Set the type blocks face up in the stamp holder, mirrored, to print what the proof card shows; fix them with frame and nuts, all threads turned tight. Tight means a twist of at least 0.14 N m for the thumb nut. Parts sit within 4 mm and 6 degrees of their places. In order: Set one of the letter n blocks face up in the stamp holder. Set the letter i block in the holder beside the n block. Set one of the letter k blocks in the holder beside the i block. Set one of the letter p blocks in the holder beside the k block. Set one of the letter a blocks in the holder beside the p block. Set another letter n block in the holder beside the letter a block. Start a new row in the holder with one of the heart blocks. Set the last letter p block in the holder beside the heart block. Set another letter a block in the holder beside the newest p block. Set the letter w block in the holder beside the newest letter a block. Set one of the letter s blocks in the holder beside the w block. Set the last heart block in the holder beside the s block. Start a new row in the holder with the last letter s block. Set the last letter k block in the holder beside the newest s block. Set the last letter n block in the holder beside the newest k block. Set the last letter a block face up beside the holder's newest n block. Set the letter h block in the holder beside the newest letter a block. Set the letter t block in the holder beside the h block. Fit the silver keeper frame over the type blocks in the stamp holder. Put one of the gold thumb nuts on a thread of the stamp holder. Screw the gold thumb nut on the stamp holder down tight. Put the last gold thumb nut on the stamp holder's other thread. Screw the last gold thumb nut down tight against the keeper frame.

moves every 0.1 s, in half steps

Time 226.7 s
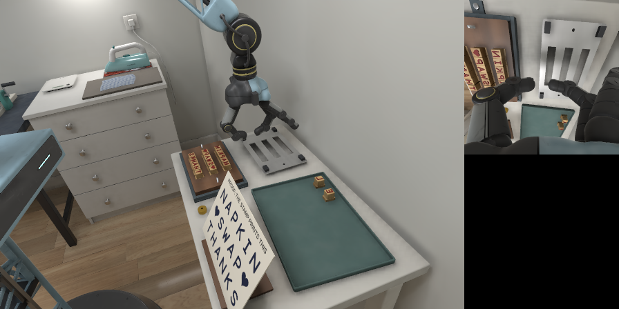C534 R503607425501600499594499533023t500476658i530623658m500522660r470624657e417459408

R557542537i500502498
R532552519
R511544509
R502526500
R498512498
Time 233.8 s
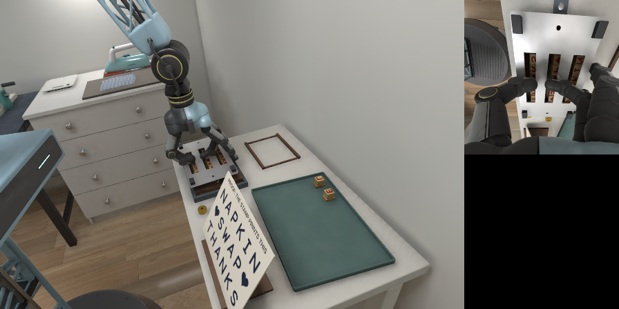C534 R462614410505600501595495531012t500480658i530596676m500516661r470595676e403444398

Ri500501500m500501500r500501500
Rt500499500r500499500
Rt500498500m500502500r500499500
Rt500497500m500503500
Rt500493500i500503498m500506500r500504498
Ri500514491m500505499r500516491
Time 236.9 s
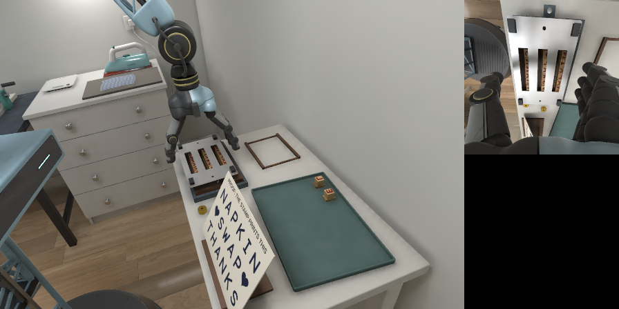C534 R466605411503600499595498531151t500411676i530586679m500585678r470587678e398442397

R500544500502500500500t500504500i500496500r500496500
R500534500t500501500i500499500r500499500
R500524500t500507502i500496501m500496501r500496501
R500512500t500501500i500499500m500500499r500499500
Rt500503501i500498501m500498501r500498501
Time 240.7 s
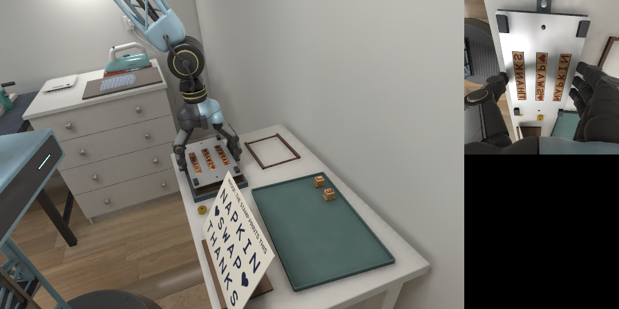C534 R469614412503600500595497531125t500423677i530572678m500571678r470572679e406447401

R500510500
R500510500
R500510500
R500510498
R500506498
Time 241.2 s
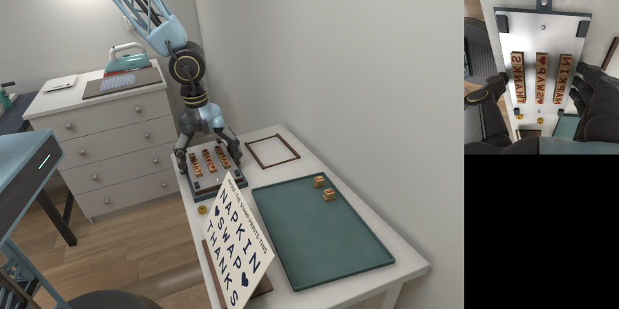C534 R469616412503600500595497531125t500423677i530572678m500571678r470572679e408449402

R500504500
hold
R500498500
hold
hold
hold
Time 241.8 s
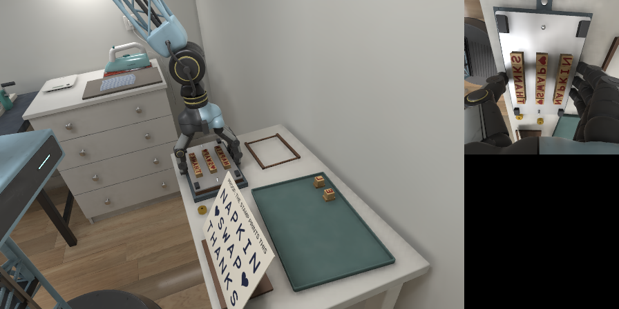C534 R469617412503600500595498531125t500423677i530572678m500571678r470572679e408449402

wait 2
R500500500t500512502i500494501r500495501
Rt500510502i500498501m500494501r500498500
Rt500503503i500512499m500501502r500514498
Rt500496502i500528494m500511501r500531493
Rt500486499i500542485m500514500r500543484
Rt500489499i500534484m500510500
Ri500521488m500509499r500519488
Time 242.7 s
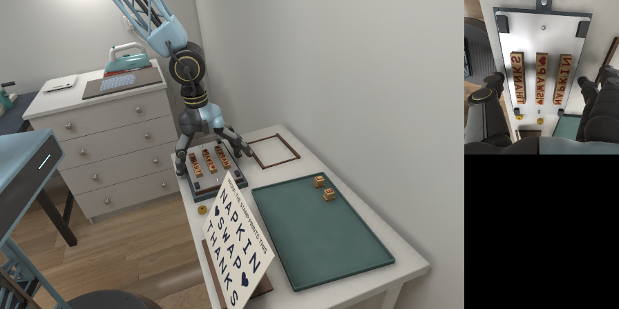C534 R469617412503600500595498531151t500412677i530614665m500586679r470615664e408449402

R500500498i500511492r500509494
Rt500496499i500508494r500506495
Ri500505496r500505496
R500488500r500504497
R500472500
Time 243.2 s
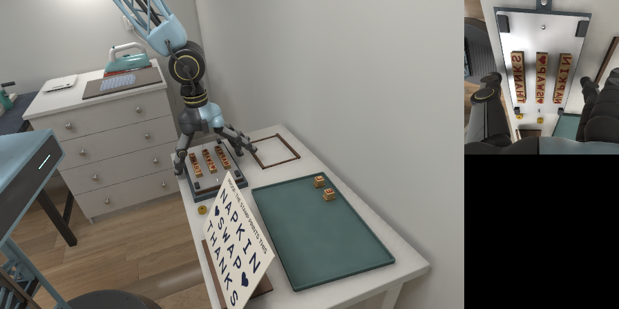C534 R469615412503600500595497531152t500408676i530625657m500591678r470625657e408449401

R500452498t500504500m500496500
R498438498t500508500m500493500
R500444498500494500500t500510500m500490500
R500468494498486500500t500510499m500490499
R501492488498470500500t500509499m500490499
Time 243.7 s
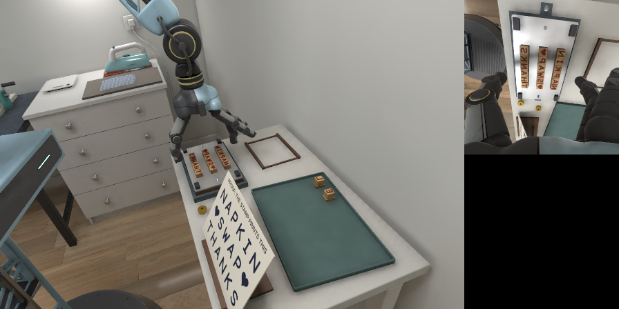C534 R469604411503600500593497538135t500420676i530625657m500577678r470625657e400442396

R498500480500452500500t500508500m500490500
R498498472500436500500t500506500m500490500
R497498468500428500500t500506500m500489500e521488458
R498500470500426502500t500507500m500489500
R498500470500426502500t500508500m500489500
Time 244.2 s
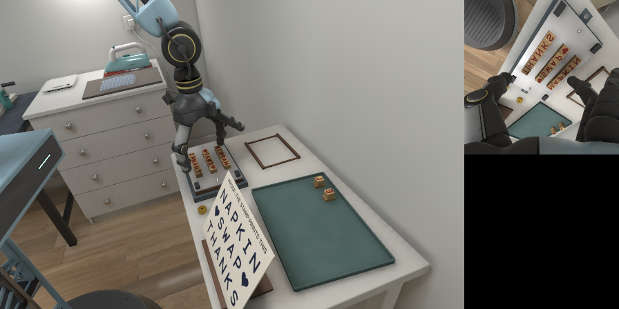C534 R468604404502600501556498583109t500430676i530625657m500561678r470625657e405439386

R499498468500424500500t500508500m500489500
R497498468500424500500t500508500m500488500
R497498468500424500500t500508499m500488497
R497500468498424500500t500509499m500488492
R497500468498424500500t500509500m500489488
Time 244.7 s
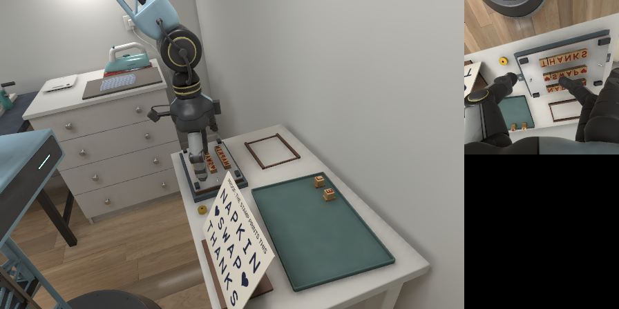C534 R468604396501600501490499599078t500441676i530625657m500542673r470625657e410436374

R498500470498426500500t500510500m500490485e513494465
R499500468500426500500t500510500m500491490e513494465
R498500470500424500500t500510495m500490495e511496463
R497500468500424500500t500511490m500490499e511496461
R497498468498424500500t500511485m500494499
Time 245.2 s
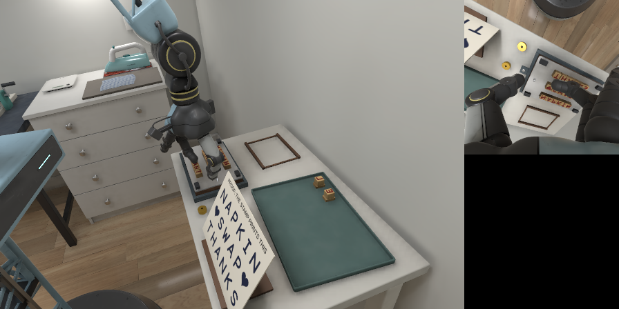C534 R467604388500600500429500571046t500457669i530625657m500527660r470625657e414435364

R497498468498426500500t500510486m500494499
R498500470498426500500t500510491m500496500
R497500468500426500500t500508496
R497500468500428498500t500506499
R497500468500442498500t500505501
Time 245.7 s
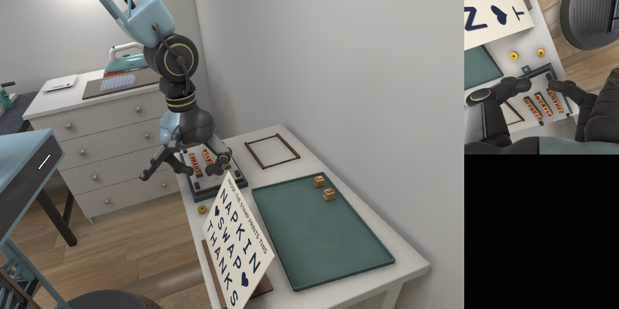C534 R466604380501600499401501512029t500470657i530625657m500522660r470625657e416434354

R498500470500458500500t500506501
R498500470500476500500t500502500m500498499r500499500
R495500468t500504499i500497503m500493497r500497503
R496498472t500502500i500499500m500500499r500500499
R498500476t500502500m500499500r500501500
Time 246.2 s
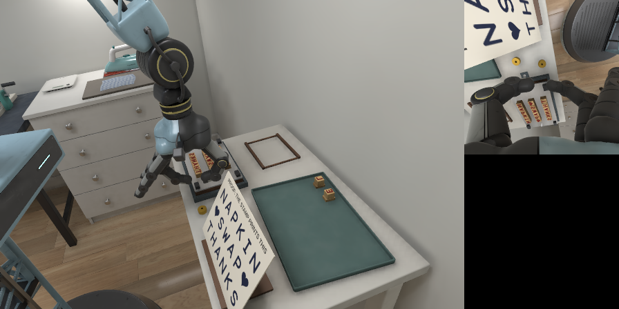C534 R465604373502600500400502497021t500475658i530622659m500519659r470623659e415433348

R498508480i500502498m500503502r500501499
R499518488t500501500m500502501
R500538494
R500562498
R500566500
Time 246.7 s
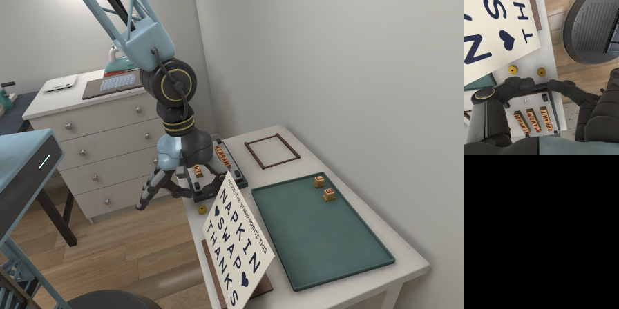C534 R465614371501600500400501498022t500476658i530625657m500521660r470625657e422437349

R500550502
R500526500
hold
hold
hold
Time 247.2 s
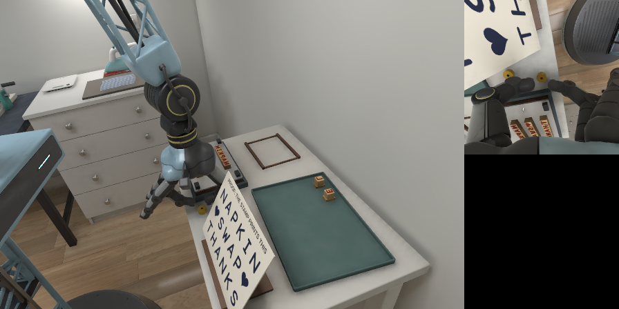C534 R465618371501600500400501498022t500476658i530625657m500521660r470625657e428441352

hold
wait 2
R498514502
R499526506500498502500e523518516
R498528506e523518514
R500518502e515512509
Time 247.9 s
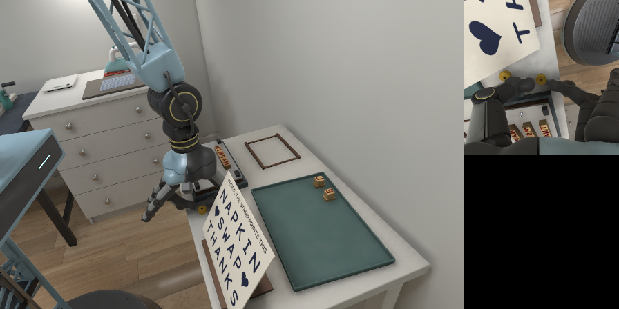C534 R465622372500600500400500497022t500476658i530625657m500521660r470625657e431444354

R498510498e508508505
R500506500t500502500m500499500e506504503
Rt500505500m500495500e502502502
Rt500505500
Rt500504500m500495500
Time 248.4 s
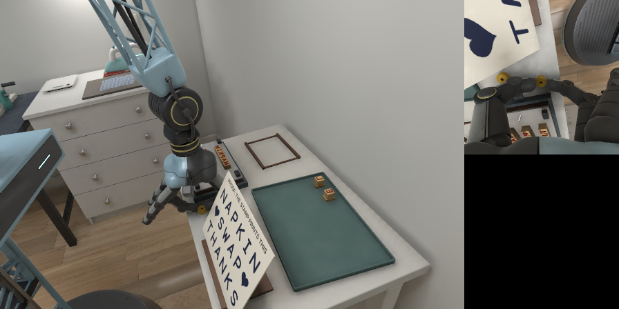C534 R465624372500600500400500497016t500479658i530625657m500518660r470625657e433445355

Rt500499500m500499500
Rt500500499i500498502m500497498r500498502
R500498500t500502498i500493506m500495497r500495504
R500482500i500493506m500496498r500494505
R500462500t500503498i500492506m500495498r500494505
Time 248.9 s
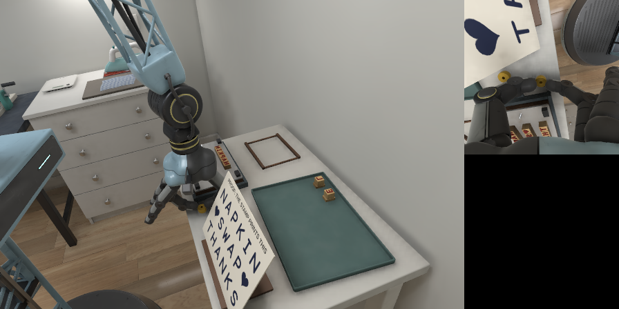C534 R465622372501600500400501497014t500479658i530619662m500517659r470620661e432444354

R498436502t500504498i500492506r500492506
R499422510500498500500i500492506m500494497r500492506
R499432532500492500500t500505498i500492505m500493497r500492506e443464491
R497454560500486500500i500492505r500492505e465482513
R496480595500478502500i500492505m500492497r500492505e489498535
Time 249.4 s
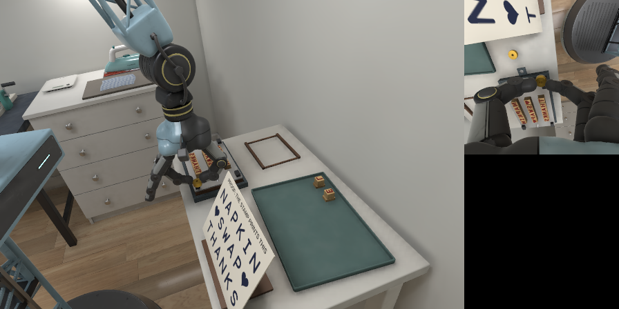C534 R464607380501600500400501490014t500479658i530607670m500517660r470608670e419435351

R493492615500474502500i500492505r500494504e504510550
R490500625500472500500i500492504r500493504
R492500627500470500500
R492500625502470500500r500498501
R494500625502470500500i500497501r500498501
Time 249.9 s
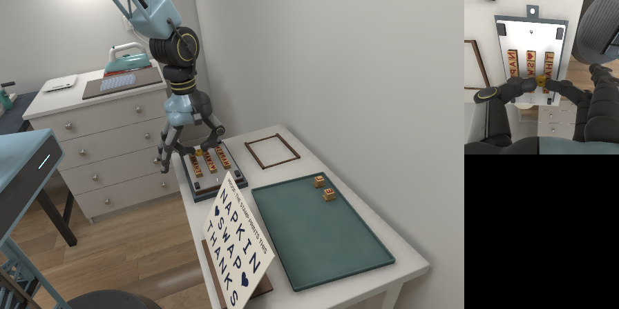C534 R463607412501600500406500465014t500479658i530597675m500516660r470601674e421439364

R492502619502472500500e511524555
R493504607500476500500e510524553
R494512579502482500500e514524543
R498520548502488500500e517522531
R500522520e514516519
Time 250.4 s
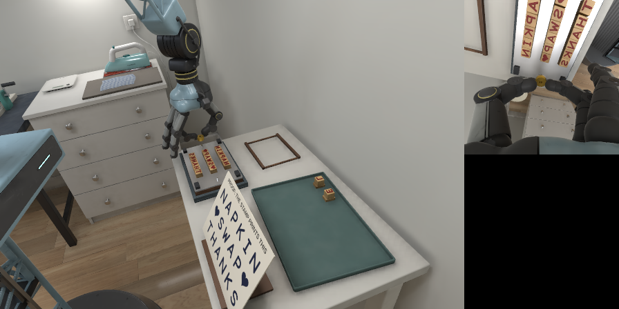C534 R461610433500600499414500449014t500479658i530595676m500516660r470599675e424445377

R500518506e509510509
Re504504504
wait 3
R500500500
hold
hold
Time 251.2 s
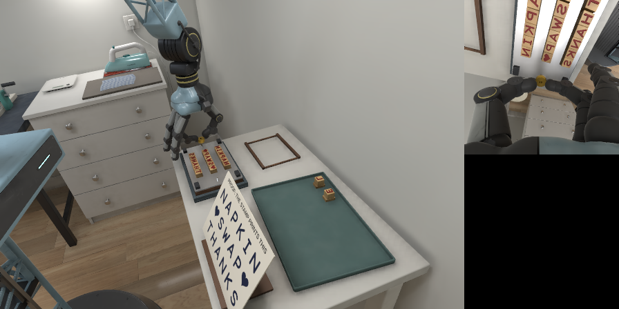C534 R461611433500600500414500450014t500479658i530595676m500516660r470599675e426447378

R500502500
R498506502
R498510502
R498510502
R498508502
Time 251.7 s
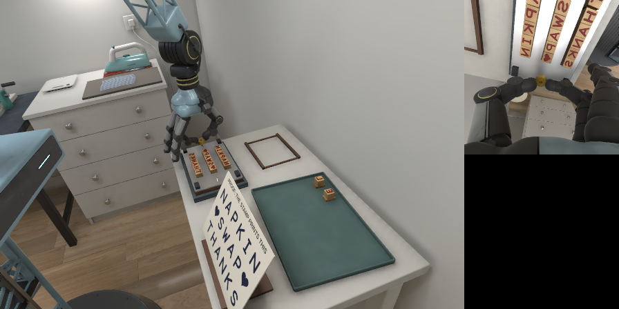C534 R461613433500600500414500450014t500479658i530595676m500516660r470599675e426448379

hold
R498502500
hold
R500502498
R502502498
hold
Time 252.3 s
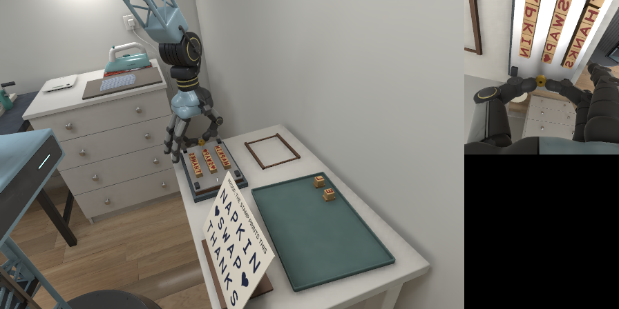C534 R461614433501600500414500450014t500479658i530595676m500516660r470599675e427448380

R502500500
R502500502
R500500502
R498502502
hold
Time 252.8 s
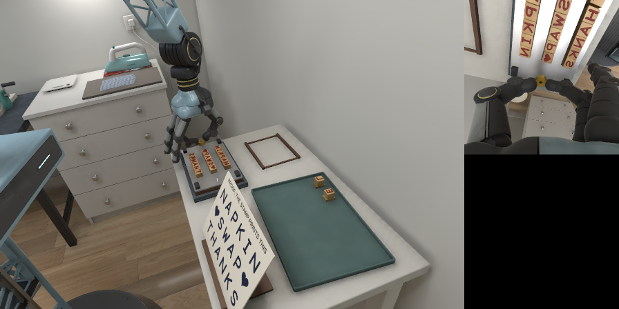C534 R461614434500600500414500450014t500479658i530595676m500516660r470599675e427448380

R498502500
R500502498
hold
R502504500
R500508500
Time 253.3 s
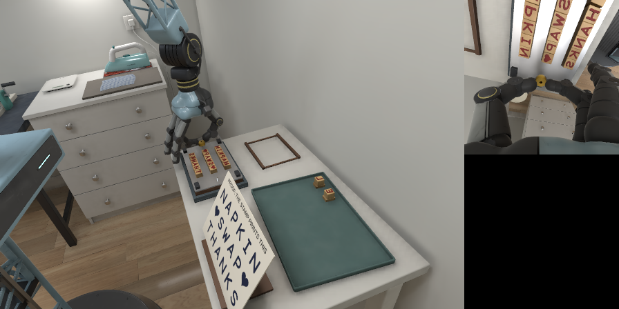C534 R461615434500600500414500450014t500479658i530595676m500517660r470599675e427449380

R500510500
hold
R500500500
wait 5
R500502500500546498500
R500504500502590496500
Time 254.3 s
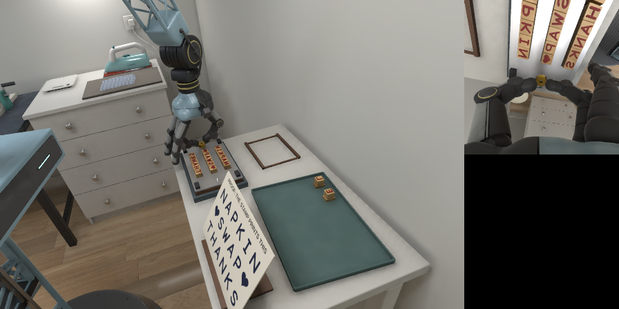C534 R461616434501600500409501459014t500480658i530595676m500517660r470599675e427449382

R498504502502604494500
R498504502499594492500e445494559
R498506502499586490500
R496506502497588488500
R498506502495592490500
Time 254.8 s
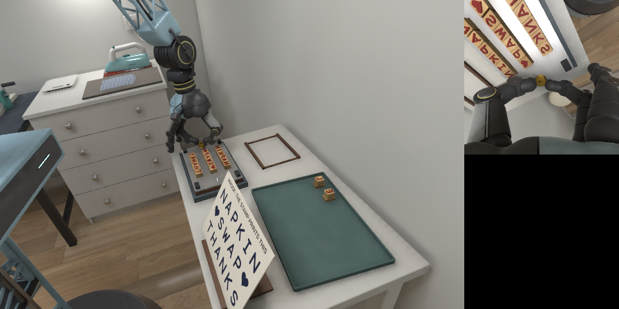C534 R461616434508600498409508541014t500479658i530595676m500516659r470599675e413447395

R498506502494598495500e445516569
R498506502496608496500
R498506502496616498500
R498504502498622500500m500495499r500499500
R498504500502624500500e481522538
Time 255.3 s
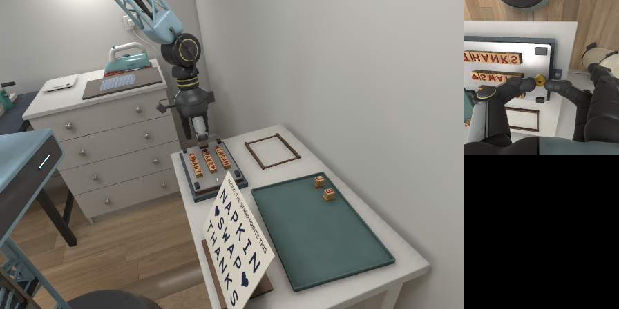C534 R462616434503599488482512598014t500478659i530595676m500515659r470599675e404452408

R496504500506624500500r500498500
R496504500512624497500m500495498r500497501
R496504500515624493500e479498512
R496504500513622491500
R496506502505616494500
